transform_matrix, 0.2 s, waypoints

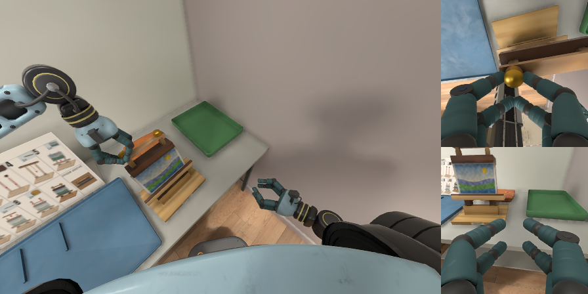R 297 -184 166, 71 67 -21, 68 -73 0, 22, tips 19 -19 131, 19 19 131, -19 19 131, -19 -19 131. L 406 236 323, -17 -15 -97, 48 -88 6, 20, tips 18 17 130, 19 -19 131, -19 -6 126, -19 6 126. Base. Camera 124 -12 697, 58 -10 -81, -17 -99 0
right matrix: 0.158 0.683 0.713 0.297 0.144 -0.730 0.668 -0.184 0.977 -0.003 -0.214 0.166; gripper: 0.022; thumb: 0.019 -0.019 0.131; index: 0.019 0.019 0.131; middle: -0.019 0.019 0.131; ring: -0.019 -0.019 0.131
left matrix: 0.862 0.478 -0.170 0.406 0.456 -0.877 -0.154 0.236 -0.223 0.055 -0.973 0.323; gripper: 0.020; thumb: 0.018 0.017 0.130; index: 0.019 -0.019 0.131; middle: -0.019 -0.006 0.126; ring: -0.019 0.006 0.126
base: 0.000 0.000 0.000

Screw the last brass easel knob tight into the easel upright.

right matrix: 0.158 0.683 0.713 0.297 0.145 -0.730 0.668 -0.184 0.977 -0.002 -0.214 0.166; index: 0.019 0.019 0.132
left matrix: 0.977 -0.128 -0.171 0.404 -0.154 -0.976 -0.152 0.247 -0.148 0.175 -0.973 0.323; gripper: 0.005; thumb: 0.018 0.005 0.126; index: 0.019 0.001 0.123; middle: -0.019 0.000 0.123; ring: -0.019 0.000 0.123
